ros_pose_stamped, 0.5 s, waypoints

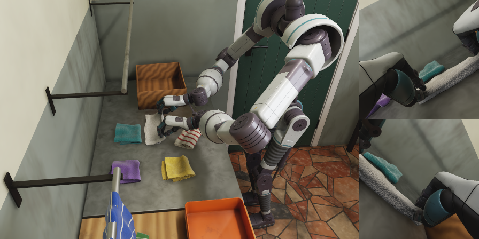R 637 -138 852, 52 -34 -79, 84 3 54, 1, tips 20 44 154, 29 65 156, 6 65 155. L 638 67 853, 52 -15 -84, -84 12 -54, 0, tips 22 -46 153, 33 -63 155, 6 -62 154. Base. Camera 666 1351 1913, -7 -79 -60, -100 10 -1
right_pose: {position: {x: 0.6374, y: -0.1385, z: 0.8522}, orientation: {x: 0.692, y: 0.644, z: 0.079, w: 0.316}}
right_gripper: {position: 0.0013}
right_thumb: {thumb_x: 0.0204, thumb_y: 0.0436, thumb_z: 0.1537}
right_index: {index_x: 0.0294, index_y: 0.0654, index_z: 0.1555}
right_middle: {middle_x: 0.0063, middle_y: 0.0652, middle_z: 0.1551}
left_pose: {position: {x: 0.6376, y: 0.0671, z: 0.8530}, orientation: {x: -0.620, y: 0.733, z: -0.235, w: 0.155}}
left_gripper: {position: 0.0000}
left_thumb: {thumb_x: 0.0221, thumb_y: -0.0464, thumb_z: 0.1535}
left_index: {index_x: 0.0329, index_y: -0.0630, index_z: 0.1551}
left_middle: {middle_x: 0.0058, middle_y: -0.0625, middle_z: 0.1535}
base: {forward: 0.0000, left: 0.0000, turn_left: 0.000}

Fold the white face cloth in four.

right_pose: {position: {x: 0.6191, y: -0.1407, z: 0.8362}, orientation: {x: 0.692, y: 0.644, z: 0.079, w: 0.317}}
right_gripper: {position: 0.0000}
right_thumb: {thumb_x: 0.0246, thumb_y: 0.0714, thumb_z: 0.1433}
right_index: {index_x: 0.0291, index_y: 0.0469, index_z: 0.1474}
right_middle: {middle_x: 0.0068, middle_y: 0.0557, middle_z: 0.1500}
left_pose: {position: {x: 0.6177, y: 0.0690, z: 0.8370}, orientation: {x: -0.620, y: 0.733, z: -0.234, w: 0.155}}
left_thumb: {thumb_x: 0.0237, thumb_y: -0.0707, thumb_z: 0.1439}
left_index: {index_x: 0.0288, index_y: -0.0452, index_z: 0.1474}
left_middle: {middle_x: 0.0066, middle_y: -0.0566, middle_z: 0.1502}
base: {forward: 0.0001, left: 0.0000, turn_left: 0.000}
